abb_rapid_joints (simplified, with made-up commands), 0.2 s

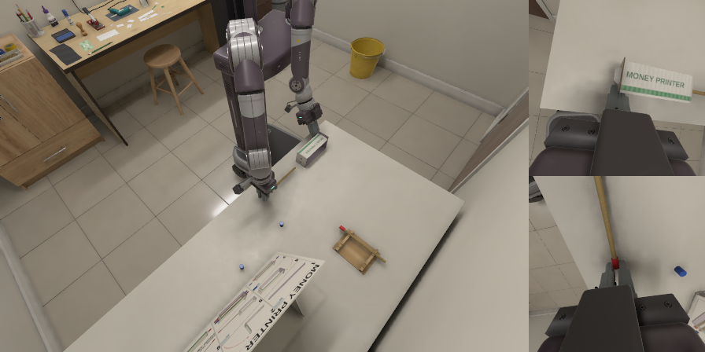R joints 46 65 -4 85 0 33 -130, 396 -537 24, 1 0 -100, 99 -12 1, 11. L joints -57 65 -9 104 -108 22 156, 404 -197 33, 52 -15 -84, -12 -99 10, 0. Torso joints 699. Base. Camera 721 -879 863, -37 41 -83, 79 61 -6
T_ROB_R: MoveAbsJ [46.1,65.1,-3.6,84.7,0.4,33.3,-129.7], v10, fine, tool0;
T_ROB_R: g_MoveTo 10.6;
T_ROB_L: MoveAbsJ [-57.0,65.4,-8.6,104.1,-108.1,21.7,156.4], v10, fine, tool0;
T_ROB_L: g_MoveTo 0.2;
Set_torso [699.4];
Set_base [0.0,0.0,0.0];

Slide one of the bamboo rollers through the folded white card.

T_ROB_R: MoveAbsJ [46.1,65.1,-3.6,84.6,0.4,33.4,-129.8], v10, fine, tool0;
T_ROB_R: g_MoveTo 0.3;
T_ROB_L: MoveAbsJ [-58.3,67.2,-10.1,101.5,-93.6,23.5,141.1], v60, fine, tool0;
T_ROB_L: g_MoveTo 0.3;
Set_base [0.0,-0.2,0.0];
